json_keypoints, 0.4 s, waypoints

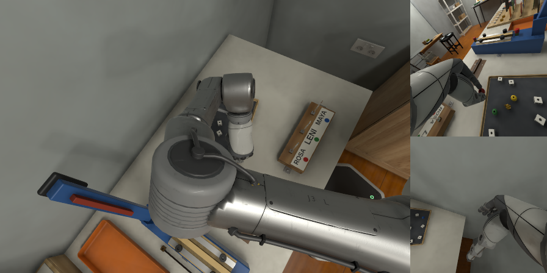R 624 -40 461, 0 0 -100, 100 0 0, 104, tips 9 -10 133, 25 112 135, 7 113 135, -11 113 131. L 470 326 111, 7 12 -99, 88 -47 1, 4, tips 16 -36 135, 17 -65 136, 7 -47 75, -11 -45 66. Camera 331 442 778, 34 -12 -93, -63 -77 -13
{"right": {"points": [624.1, -39.9, 580.8, 561.9, -40.2, 460.9, 685.6, -40.2, 460.6], "thumb": [8.8, -10.0, 133.1], "index": [24.9, 112.3, 134.9], "middle": [6.5, 112.7, 135.3], "ring": [-11.4, 113.1, 131.3]}, "left": {"points": [461.0, 311.1, 229.5, 480.4, 320.5, 110.8, 459.4, 331.7, 110.7], "thumb": [16.1, -36.2, 134.5], "index": [17.0, -65.1, 135.8], "middle": [7.1, -47.2, 74.7], "ring": [-11.0, -44.8, 65.8]}}

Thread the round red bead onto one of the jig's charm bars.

{"right": {"points": [623.7, -40.2, 581.0, 561.7, -40.4, 461.1, 685.4, -40.4, 460.9], "index": [24.9, 112.2, 134.9]}, "left": {"points": [416.1, 232.2, 260.3, 429.8, 246.0, 141.5, 410.2, 249.9, 141.3], "thumb": [17.0, -42.8, 132.9], "index": [17.9, -58.9, 134.2], "middle": [7.0, -47.0, 75.2], "ring": [-11.0, -44.1, 66.6]}}
